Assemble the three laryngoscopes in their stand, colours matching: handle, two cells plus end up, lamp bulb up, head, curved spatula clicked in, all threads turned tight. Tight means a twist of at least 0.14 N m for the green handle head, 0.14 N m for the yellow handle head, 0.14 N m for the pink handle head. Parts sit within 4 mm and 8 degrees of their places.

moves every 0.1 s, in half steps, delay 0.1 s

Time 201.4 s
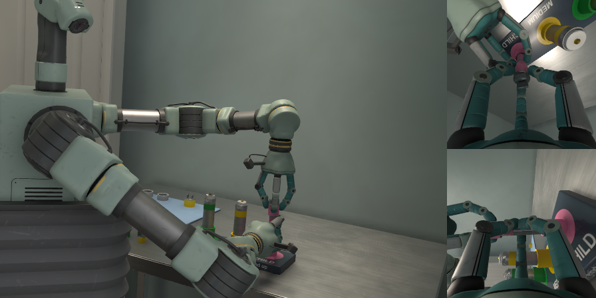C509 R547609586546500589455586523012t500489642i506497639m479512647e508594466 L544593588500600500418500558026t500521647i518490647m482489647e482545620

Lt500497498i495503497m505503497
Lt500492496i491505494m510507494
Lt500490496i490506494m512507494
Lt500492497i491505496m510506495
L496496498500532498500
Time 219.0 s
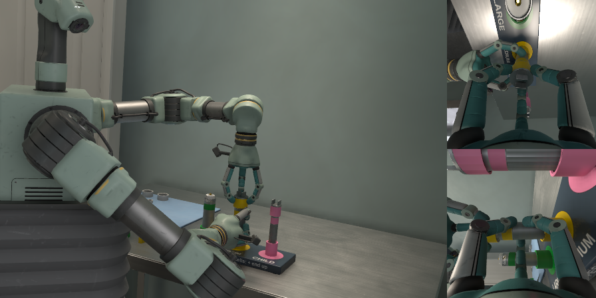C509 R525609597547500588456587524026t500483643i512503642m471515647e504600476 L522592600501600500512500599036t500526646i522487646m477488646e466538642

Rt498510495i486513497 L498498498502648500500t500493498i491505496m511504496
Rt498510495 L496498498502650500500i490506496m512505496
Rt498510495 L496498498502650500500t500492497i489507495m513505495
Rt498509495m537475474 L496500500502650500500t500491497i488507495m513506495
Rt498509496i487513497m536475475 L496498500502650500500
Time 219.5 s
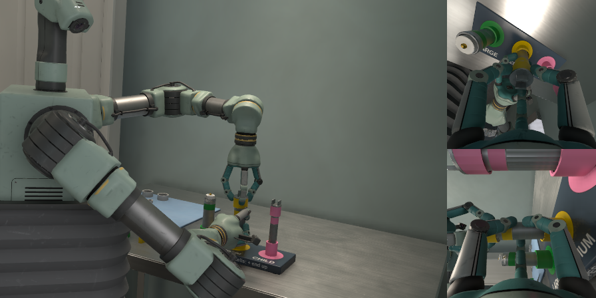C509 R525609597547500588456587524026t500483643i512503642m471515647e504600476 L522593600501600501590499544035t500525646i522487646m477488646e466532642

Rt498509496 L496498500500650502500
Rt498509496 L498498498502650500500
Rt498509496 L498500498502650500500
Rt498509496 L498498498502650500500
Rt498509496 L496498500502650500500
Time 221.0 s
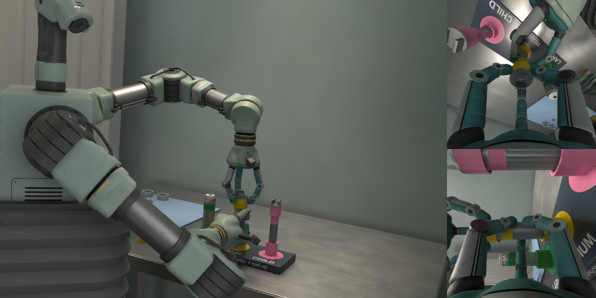C509 R525609597547500588456587524026t500483643i512503642m471515647e504600476 L522593600502600500416501445035t500525646i522487646m477488646e465521640

Rt498509496 L498496500500584502500t500499500i499500500m501500500
Rt498509496 Lt500501500i501499500m499499500
Rt498509496 Lt500503500i502499500m498499500
Rt498509496 Lt500504500i503499500m497498500
Rt498509496
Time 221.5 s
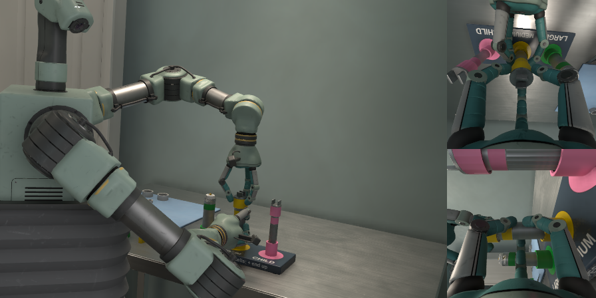C509 R525609597547500588456587524026t500483643i512503642m471515647e504600476 L522593600501600500401501489040t500528646i524486646m475487647e465519639

Rt498509496m535475476 Li502499500m498498500
Rt498509496 Lt500501500
Rt498509496 Lt500501500i501499500m499499500
Rt498509496 L496496498500476498500
Rt498509496 L496496498500432500500t500501500
Rt498509496 L496498498500390500500
Rt498509496 L498498498500364500500
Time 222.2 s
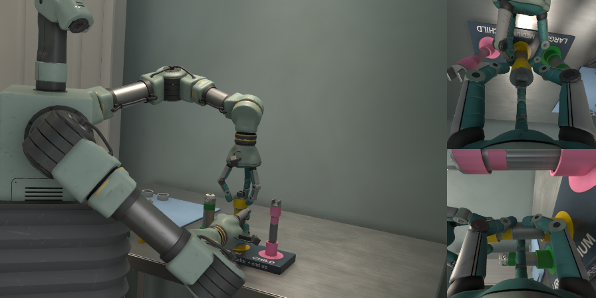C509 R525609597547500588456587524026t500483643i512503642m471515647e504600476 L522592600501600500402501478046t500531647i527484647m473484647e465520639

Rt498509496 L498498498500354500500
Rt498509496 L498498498500350500500
Rt498509496 L496498498500348500500e506524502
Rt498509496 L496498500500346500500
Rt498508496 L498496500498346500500
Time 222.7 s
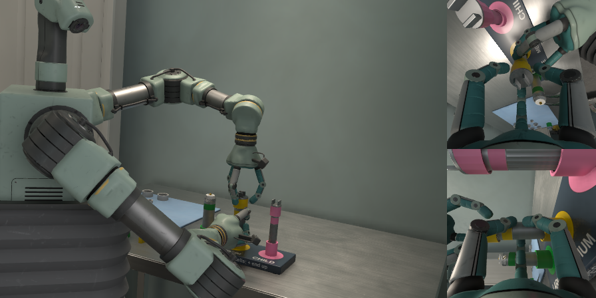C509 R525609597547500588456587524026t500483643i512503642m471515647e504600476 L522593599501600500471500404047t500532647i527484647m473484647e465523640

Rt498508496 L498496500498346500500
Rt498509496 L498496500500346500500
Rt498509496 L498496498500348500500
Rt498509496 L496498498500348500500
Rt498509496 L498498498500348500500
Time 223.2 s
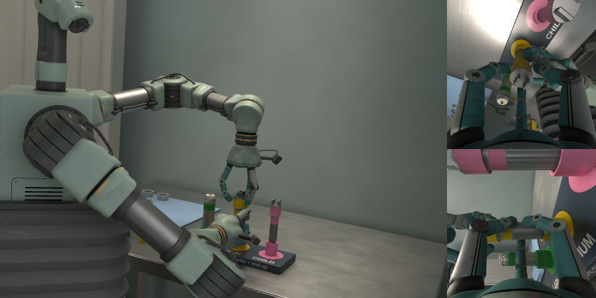C509 R525609597547500588456587524026t500483643i512503642m471515647e504600476 L522593600500600500567500426047t500532647i527484647m473484647e465526641

Rt498509496 L496498498498346500500
Rt498509496 L496498498498346500500
Rt498509496 L496496500498346500500
Rt498508496 L498496500500348502500
Rt498508496 L498498498500348502500
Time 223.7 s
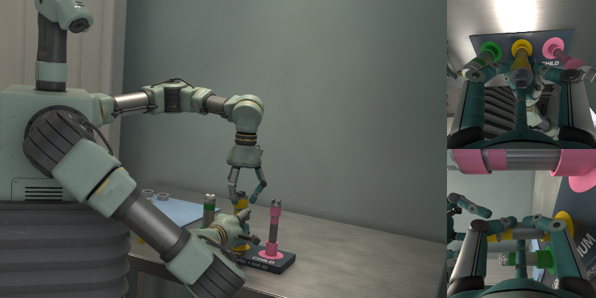C509 R525609597547500588456587524026t500483643i512503642m471515647e504600476 L522592600501600499600500509047t500532647i527484647m473484647e465530642

Rt498508496 L498498498500348502500
Rt498509496 L496498498500348500500
Rt498509496m536475475 L496496498500346500500
Rt498509496 L496496498500346500500
Rt498509496 L498496498498346500500
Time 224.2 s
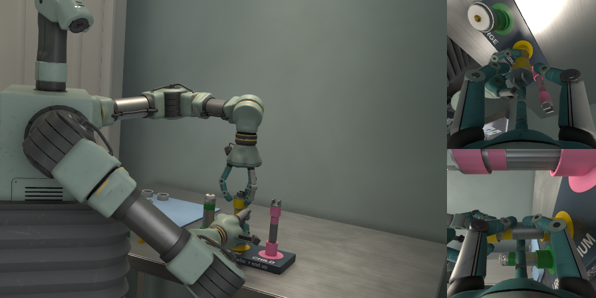C509 R525609597547500588456587524026t500483643i512503642m471515647e504600476 L522592600500600499544500590047t500532647i527484647m473484647e466534643

Rt498509496 L498498498498372500500t500495500i496503500m505503500
Rt498509496 L498500500500416500500
Rt498509496 L496500500500458500500t500495500i496503500
Rt498509496 Lt500501500i496503500m505503500
Rt498509496m535475476 Lt500499500i499500500m502501500
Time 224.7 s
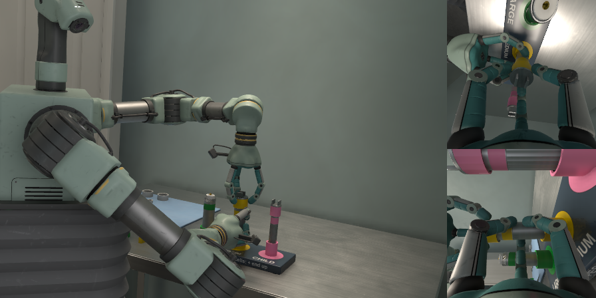C509 R525609597547500588456587524026t500483643i512503642m471515647e504600476 L522593600501600499470501595039t500528647i524486647m477487647e466539643

Rt498509496 Lt500495499i495502498m506503498
Rt498508496 Lt500490497i490505496m510506495
Rt498508496 Lt500492497i491505496
Rt498508496m535476476 L498498498m508506496
Rt498509496 L498498498500524500500
Rt498509496m536475475 L498498498500568500500
